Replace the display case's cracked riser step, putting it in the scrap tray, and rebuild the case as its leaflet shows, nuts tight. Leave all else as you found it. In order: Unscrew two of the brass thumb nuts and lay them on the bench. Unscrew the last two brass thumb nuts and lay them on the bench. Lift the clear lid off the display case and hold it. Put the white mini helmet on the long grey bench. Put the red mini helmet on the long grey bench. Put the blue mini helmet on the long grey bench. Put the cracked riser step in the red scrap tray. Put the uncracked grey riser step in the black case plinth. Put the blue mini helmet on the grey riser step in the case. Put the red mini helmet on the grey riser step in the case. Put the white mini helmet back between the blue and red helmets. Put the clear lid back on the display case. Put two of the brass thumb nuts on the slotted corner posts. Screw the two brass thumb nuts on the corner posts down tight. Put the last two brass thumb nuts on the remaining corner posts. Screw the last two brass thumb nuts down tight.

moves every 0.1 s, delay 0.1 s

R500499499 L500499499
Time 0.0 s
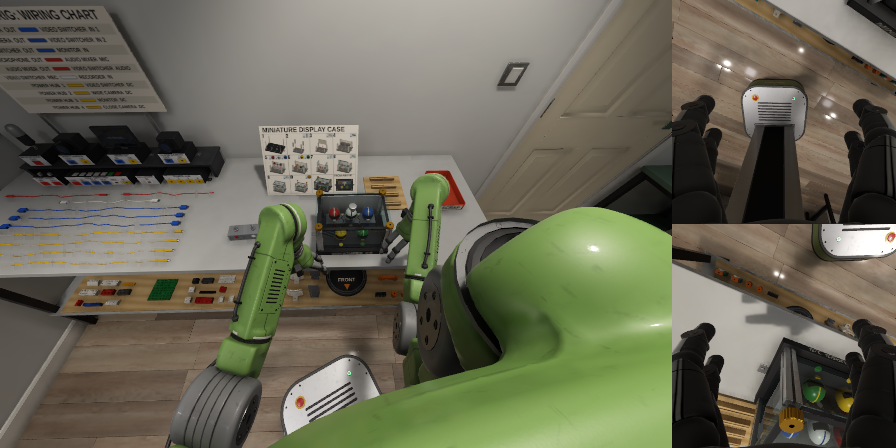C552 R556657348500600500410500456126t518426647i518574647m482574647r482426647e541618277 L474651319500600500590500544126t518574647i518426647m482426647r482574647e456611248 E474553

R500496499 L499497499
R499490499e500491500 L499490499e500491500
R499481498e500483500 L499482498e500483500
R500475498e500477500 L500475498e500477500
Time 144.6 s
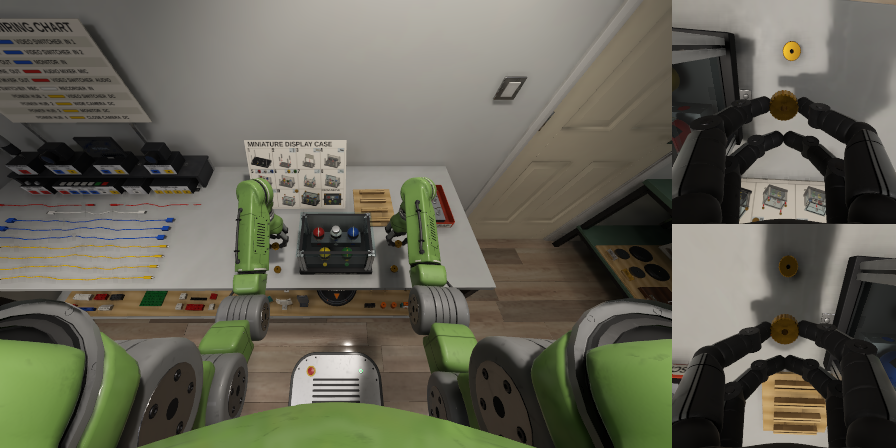C555 R554670361500600501402500480020t518483647i518519647m482506642r482495642e550616286 L447668358500600501401500487021t518518646i518481646m482493642r482506643e449628286 E500555

R456458531499446500500e483478539 L526463536499457499500t500484493i500523490m500510495r500490495
R453474532499442500500 L529478538500453499500e512470537
R455486530499443500500 L530490537500452500500m500509496
R463496523500452500500 L527497530501459500500
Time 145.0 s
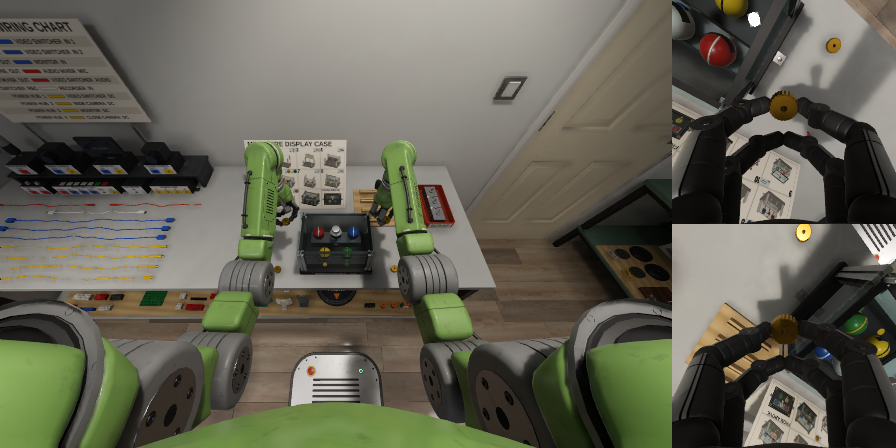C555 R536656373500600499443500418020t518483647i518519647m482506642r482495642e543609300 L457656372500600499426499433021t518517646i518481646m482494642r482506642e454615301 E500555

R472502516501463501500 L522501522501468500500
R483508509501476501500 L514507513502479500500
R491511504501487501500 L508512506502488500500
R497509500501495500500 L503510501
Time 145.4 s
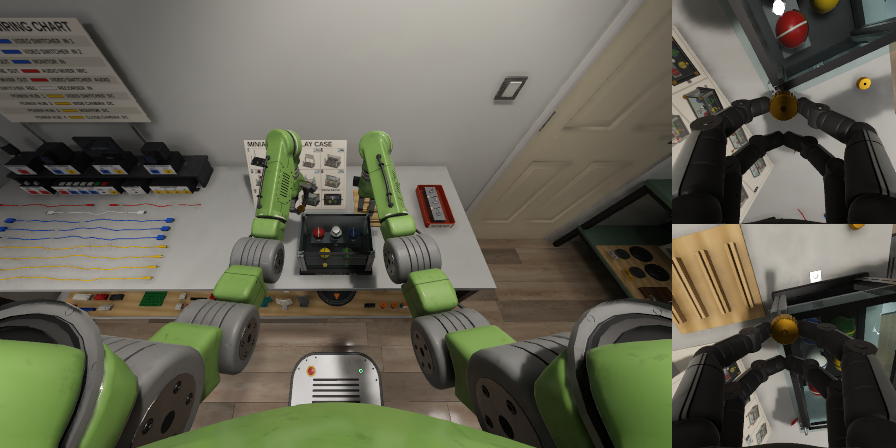C555 R526658380500600499487499401020t518483647i518519647m482506642r482495642e539608305 L465658381499600499460499409021t518517646i518481646m482494642r482506642e458615307 E500555

L501503499501499499500
hold
hold
hold
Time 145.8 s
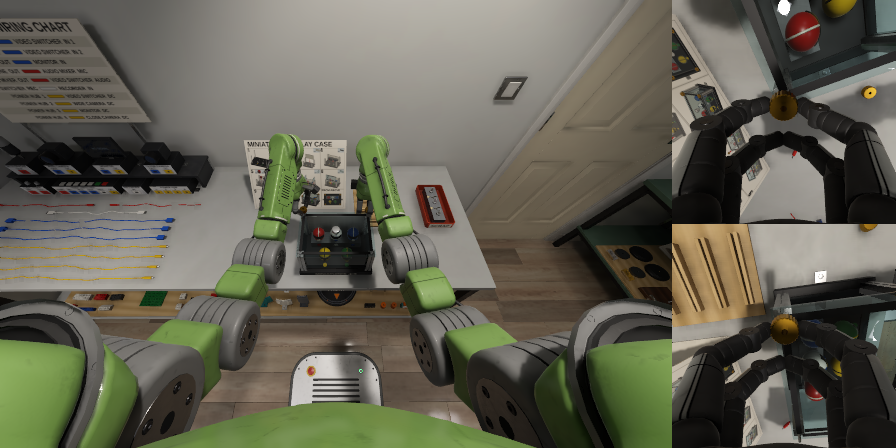C555 R525660380500600500490500401020t518483647i518519647m482506642r482495642e539609305 L466660382500600500462500408021t518517646i518481646m482494642r482506642e457616307 E500555

hold
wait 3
R500501499 L499500497
R500503500500500501500 L499503496
R500505500 L499505497
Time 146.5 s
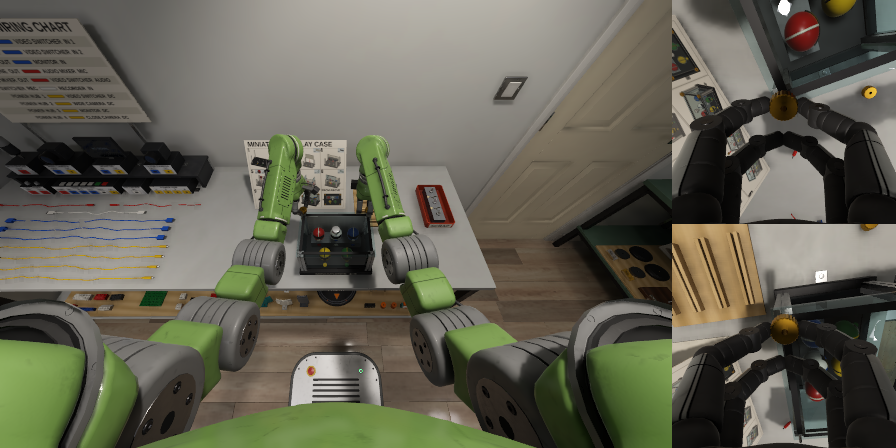C555 R525661381500600500490500401020t518483647i518519647m482506642r482495642e539610305 L466660381500600500462500408021t518517646i518481646m482494642r482506642e457616306 E500555

R500505499 L500505498
R500506498 L500505498
R501505499501503500500 L500505499500503500500
R501502501500517500500 L501503500500517500500
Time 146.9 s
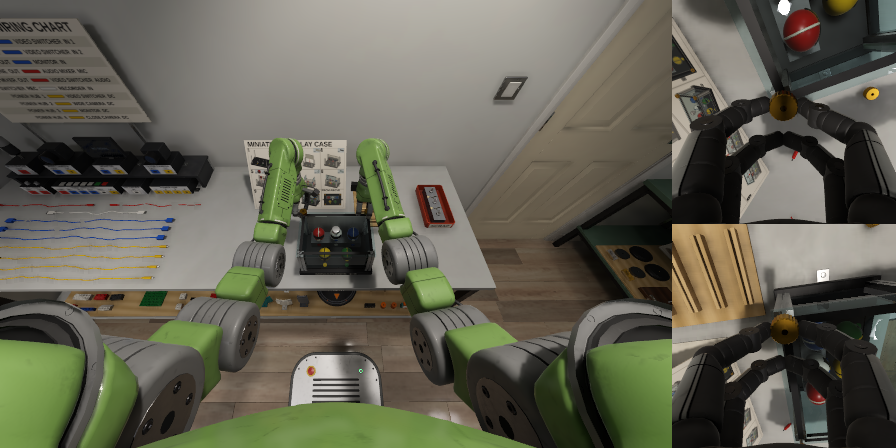C555 R525663381499600500488500401020t518483647i518519647m482506642r482495642e539611305 L466663381500600500460500408021t518517646i518481646m482494642r482506642e457617306 E500555

R502500503500533500500 L503500502500533500500
R504500505500548500500 L505499504500548500500
R505500505500556500500 L507499504500557500500
R507499504500560500500 L508499502500561500500
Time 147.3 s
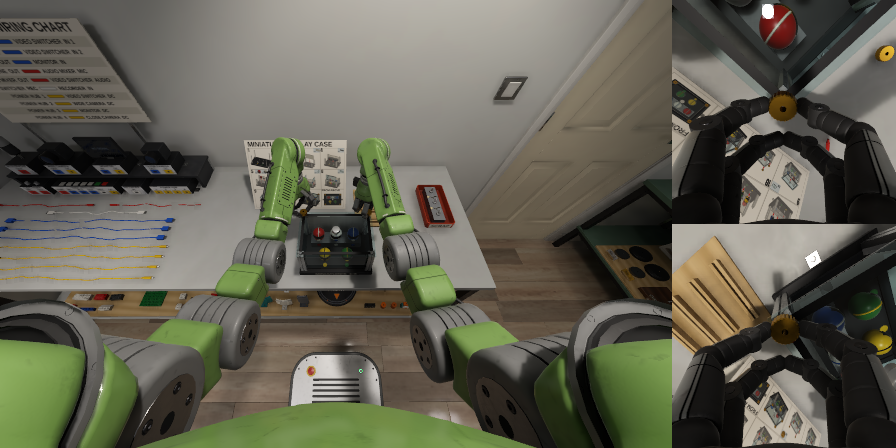C555 R527663383500600500433500426020t518483647i518519647m482506642r482495642e539607307 L467663384500600500415500448021t518517646i518480646m482494642r482506642e458615308 E500555

R508499503500561500500e503494506 L509499500500561500500
R509499501500561500500e503495503 L509499498500561500500e503495502
R509499499501560500500 L509499497501562500500
R509500496501560500500 L509499495500561500500
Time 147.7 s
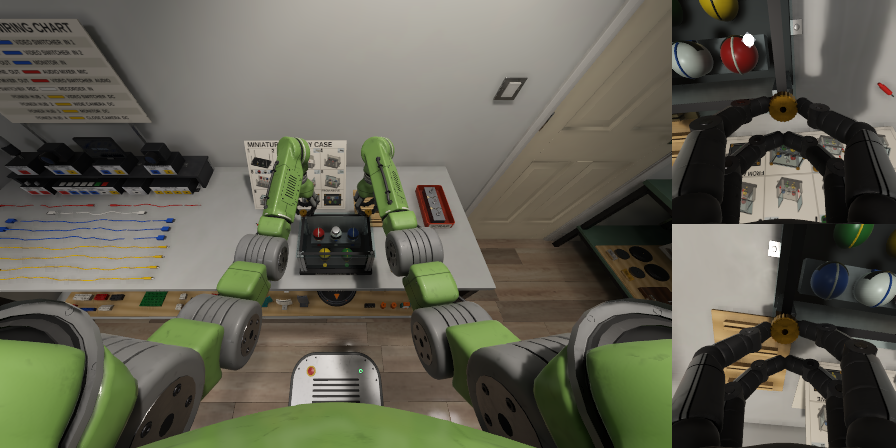C555 R530664384500600500400500504020t518483647i518519647m482506642r482495642e541605307 L471664384500600500405500532021t518517646i518480646m482494642r482506642e460613308 E500555

R509499495500561500500 L508499493500561500500
R508500493500561500500 L506499491500561500500
R506499492500560500500 L505499490500560500500
R504499491500553500500i500475490 L503499490500553500500
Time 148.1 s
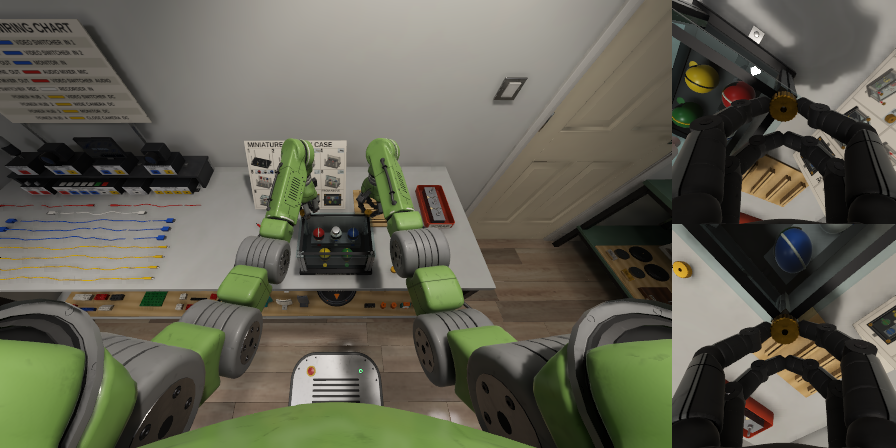C555 R534664382500600500438500579020t518483647i518519647m482506642r482495642e542603305 L474664382500600500464500593021t518518646i518481646m482494642r482506642e461613305 E500555

R502500492500544500500 L501499491500544500500
R501499495500526500500 L500499494500526500500
R500499497500510500500
hold
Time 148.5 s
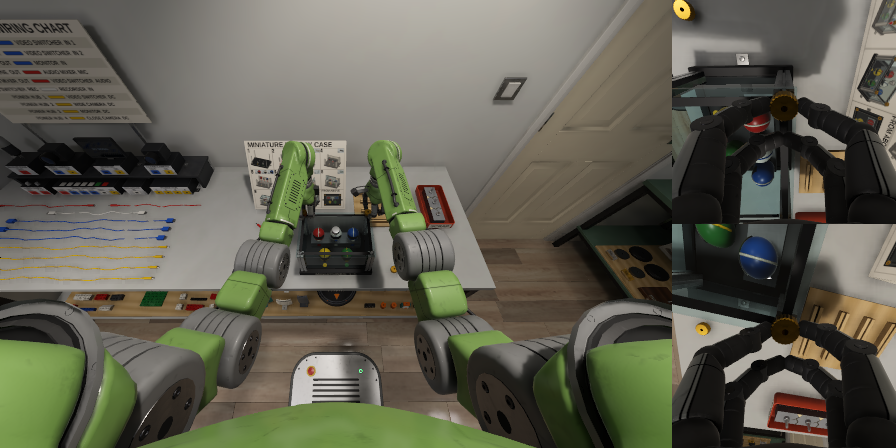C555 R534664381500600500476500597020t518483647i518520647m482506642r482495642e542601303 L474664380500600500505500600021t519518646i518481646m482494642r482506642e461613304 E500555

hold
Rt501513494i500480493m500492496r500508496 L500499498t500488496i500517494m500507497r500493497
Rt500505498i500493498m500497499r500503499 Lt500496499i500506498m500502499r500498499
Rt500499500i500501500m500501500r500499500 Lt500501500i500499500m500499500r500501500
R500500499500498500500t500499500i500501500m500501500r500499500 L500499498500498500500m500499500r500501500
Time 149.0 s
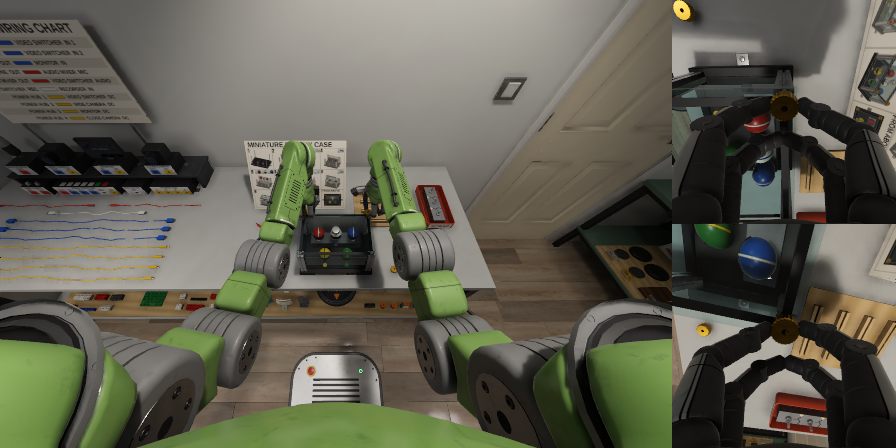C555 R534664381500600500476500597022t518483647i518520647m482507643r482494643e542601303 L474664380500600500504500600022t519519647i518481646m482493642r482506642e461612304 E500555

R499499502500483500500t500498500i500502500m500502500r500498500 L500499500500484500500t500501500i500498500m500498500r500502500
R497498504500466500500t500498500i500502500m500502500r500498500 L499498503500467500500t500501500i500498500m500498500r500502500
R495498506500452500500t500495500i500505500m500507501r500492501 L497498506500452500500t500502499i500497500m500497500r500503500
R494499506500444500500i500503499m500510502r500489502 L495499506500443500500t500502499i500499500
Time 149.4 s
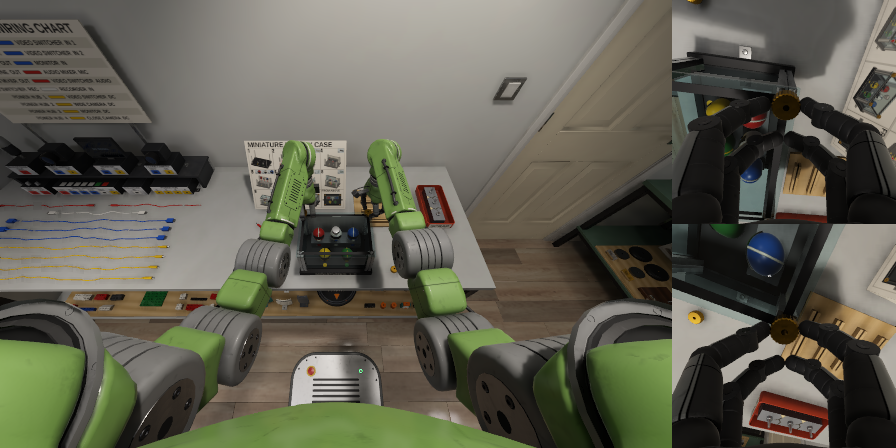C555 R533664382500600500446500584027t518479647i518523647m482509643r482492643e542602306 L474664381500600500473500596027t518522647i518479646m482491642r482508643e461613306 E500555

R492499504500440500500t500498500i500501500m500510503r500489503 L494499506500440500500e498496508
R491499502500440500500i500498500m500508503r500492503 L493499505500439500500t500499500m500493502r500508502e497495507
R491499500501439500500m500505502r500495502 L492498503500439500500t500499500m500491503r500510503
R491499498501439500500m500503501r500497501 L491499500500439500500m500490503r500510503
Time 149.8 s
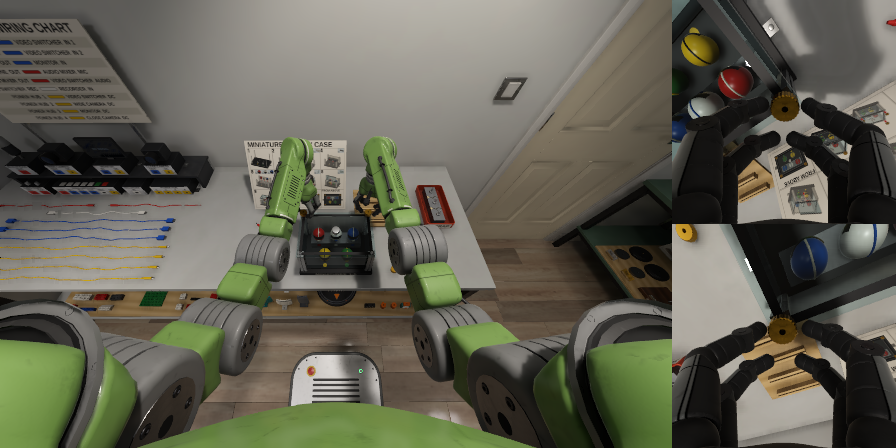C555 R530663384500600500401500515032t518476647i518524647m482520646r482480646e540604307 L472663384500600500409500542029t518523646i518478646m482486643r482514644e460611308 E500555

R491498496500440500500r500498500 L491498499501440500500i500499500m500493502
R491499494500440500500 L491499497501440500500r500504501
R491500494500439500500m500501500 L489499497500440500500t500501501m500498501
R490500493500440500500 L488499497500440500500
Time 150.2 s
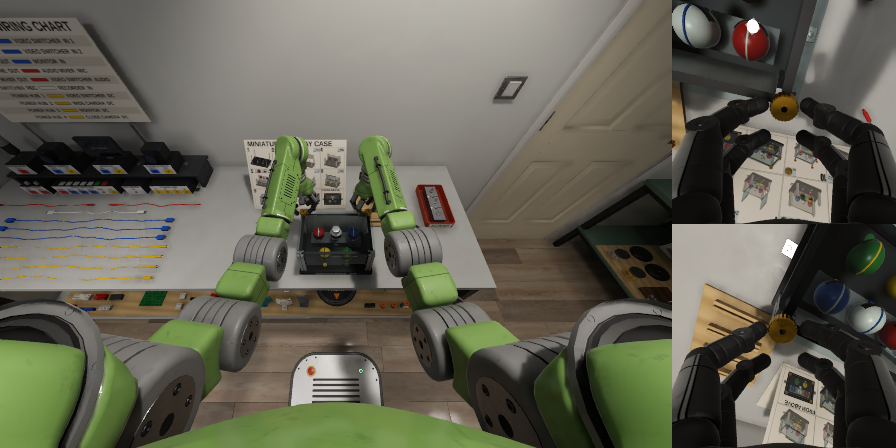C555 R527662383500600500425500434031t518476647i518523647m482522647r482478647e539607306 L468663384500600501409500458029t518522646i518477646m482478646r482522646e458614308 E500555

R491499493500447500500 L489499496500446500500
R492499492500457500500 L491500494500456500500
R495499494500474500500 L494499495500474500500
R499499496500490500500
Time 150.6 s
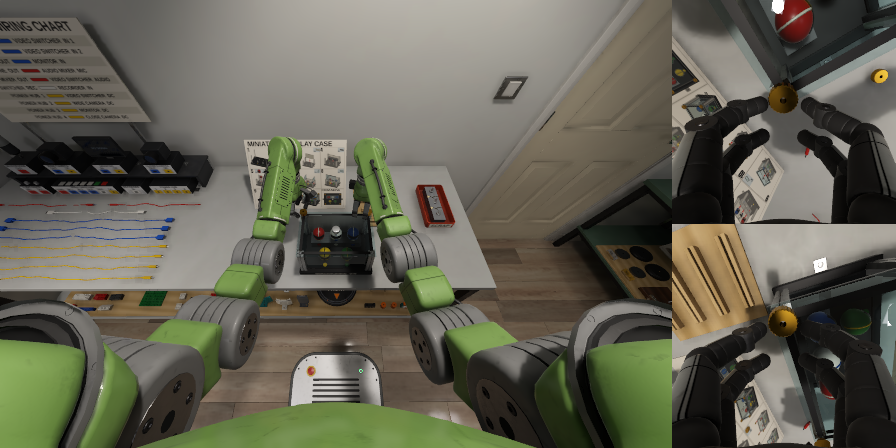C555 R523663381500600500486500401031t518477647i518523647m482523647r482477647e538610305 L464663382500600500459500409031t518523647i518477646m482477647r482522646e456617307 E500555

L500499499500499500500
hold
hold
R495501493 L494500494
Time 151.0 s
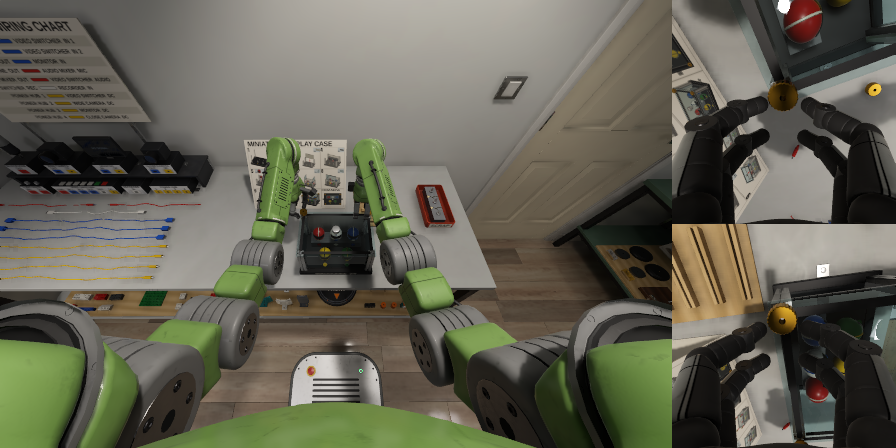C555 R523663381500600500490500401031t518477647i518523647m482523647r482477647e538610305 L463663382500600500462500408031t518523647i518477646m482477647r482522646e456617307 E500555

R494502487 L491500489
R510501485 L506500483
R530499488e514510491 L526499480
R545500490t501504499e518509493 L541501477i500507499
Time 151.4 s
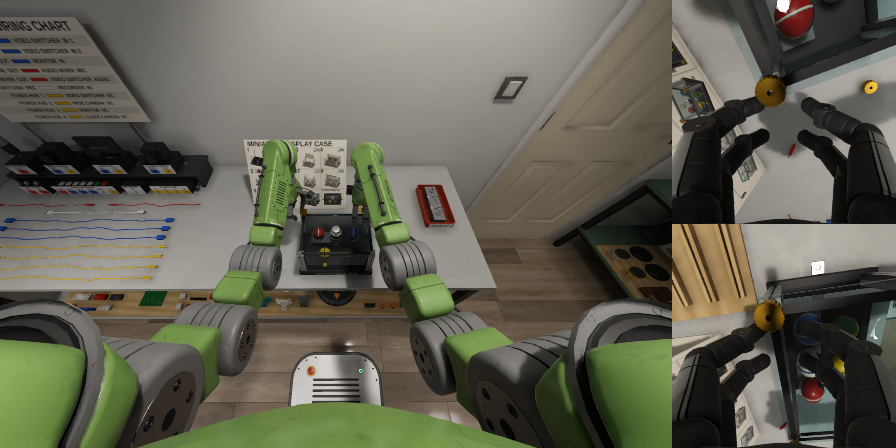C555 R525663377499600501490501401037t517470648i518523647m482523647r482477647e541613300 L464663378500600501462501408040t518523647i518467648m482477647r482522646e458620302 E500555

R547501493t502510498e518506497 L544500481i500513498
R534499509 L537498500m500501500
R516500522t500501499r500510498 L523500517i500501500m500512498
R488498524500500499500t500499500r500504499 L495498527
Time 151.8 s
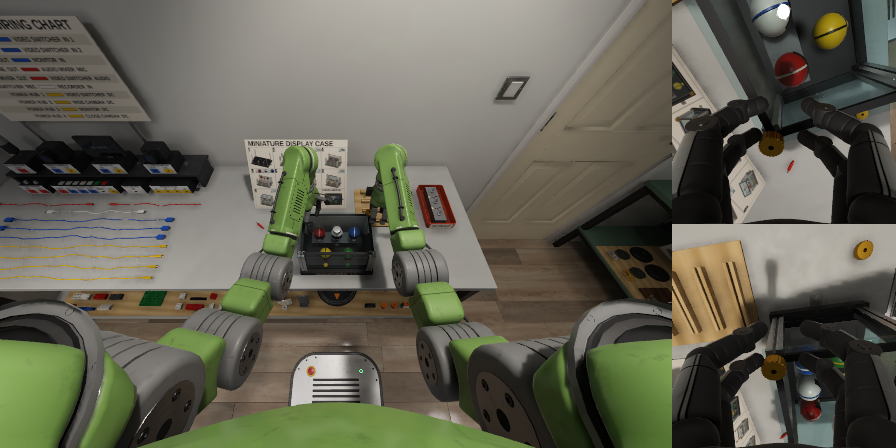C555 R539663379499600500490500401029t519478647i518523647m482523647r482475647e545612304 L478663376499600500462500408029t518523647i518478646m482475647r482522646e463618304 E500555

R466500516 L471500525m500501500
R452500509 L456500521
R451499505m500490498 L454499517r500487498
R467499489 L465500497r500493499
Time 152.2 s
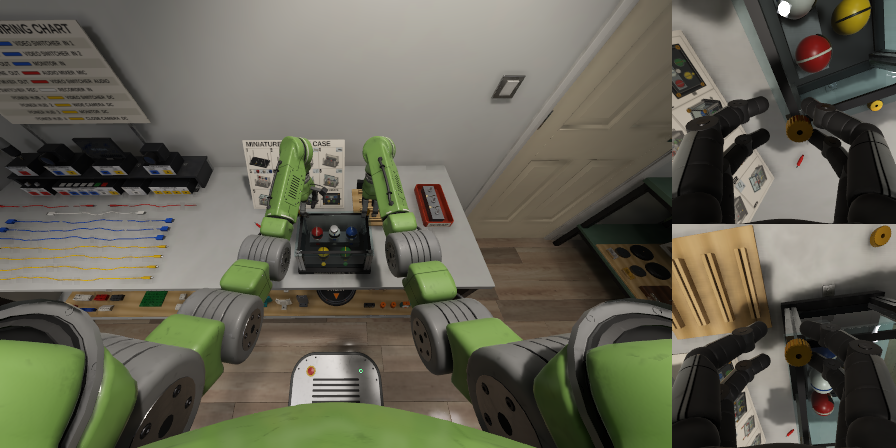C555 R526663385501600499490499400038t519477647i518531648m482526647r482477646e536608310 L468663385501600499462499408035t520529648i518477646m482477647r482526647e456614311 E500555

R487499475i500489498m500498500 L478499481t498490498r500498500
R514501473i500495499 L506501471
R535499481i500499499 L529498473r500501500
R547499489 L544498476t500501500
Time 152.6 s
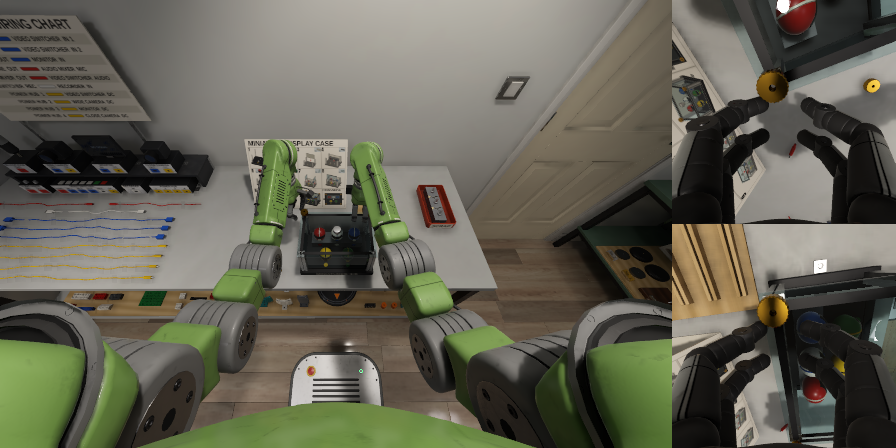C555 R525663377500600501490501400034t518472648i518522647m482523647r482477646e541613300 L464663378500600501462501408037t518523647i518470648m482477647r482522646e459620302 E500555

R549501493t501509498i500501500 L545500480t500501500i500512498
R533499509 L536498500
R514500522t500501500r500509499 L521500517i500502500m500512497
R487498524 L494498527m500505499
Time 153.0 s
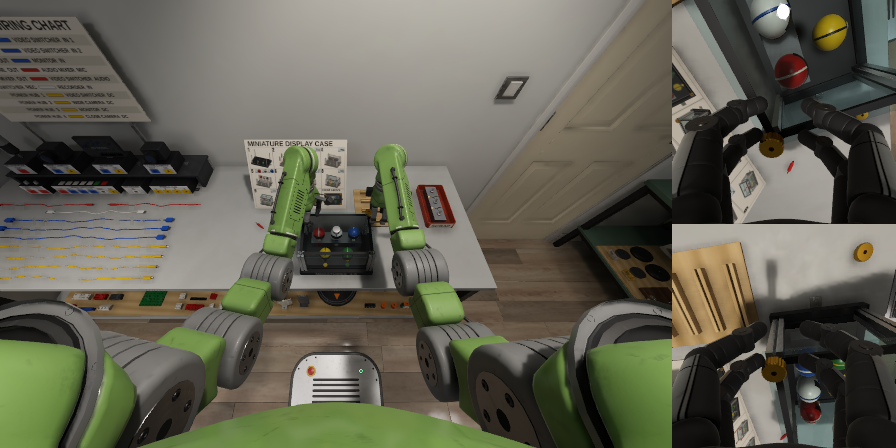C555 R538663379500600500490500401029t519478646i518523646m482522647r482475647e544612304 L478663376499600500462500408030t518523647i518477647m482475647r482523646e463619304 E500555

R466500516m500501500r500501500 L471501525m500501500
R452499509 L456500521
R452498504m500489498 L454499517r500487498
R466500488 L465500497t500499500
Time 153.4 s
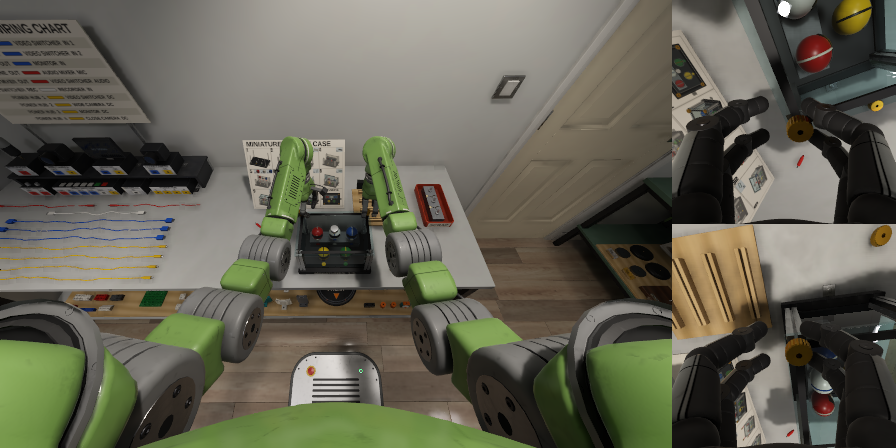C555 R526664385501600499490499400038t519477647i518531648m482526647r482477647e536607310 L468663385501600499462499408036t520529648i518477647m482477647r482526647e456614311 E500555

R486500475i500489499m500498500e498519479 L478499480t498489498r500498500
R514500474i500495499 L505500471
R535498481i500499500 L528498473t500499500
R547499488 L544498476i500502499
